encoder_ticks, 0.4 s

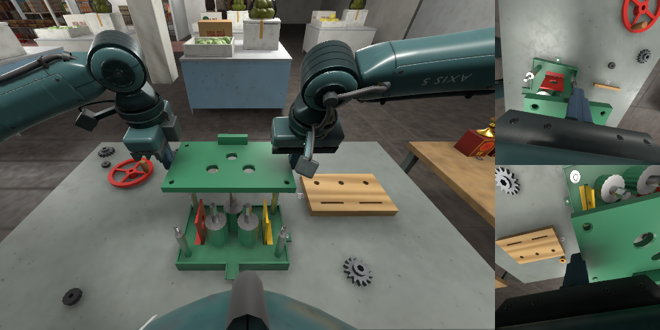R joints 120 34 -106 119 -86 78 83, 426 -100 1039, 33 -1 -94, 0 100 -2, 0. L joints 92 45 -73 115 90 -103 -19, 427 170 1038, 16 0 -99, 99 4 16, 0. Torso joints 372. Base. Head 0 41. Camera 114 0 1307, 75 0 -66, 0 -100 0
3418,2432,847,3399,1064,2938,2992,0,3089,2563,1217,3359,3068,880,1837,0,372,0,0,2048,2048,2517

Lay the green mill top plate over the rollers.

3434,2436,872,3497,1072,2934,3098,0,3080,2587,1241,3458,3101,898,1893,0,372,0,0,2048,2050,2517
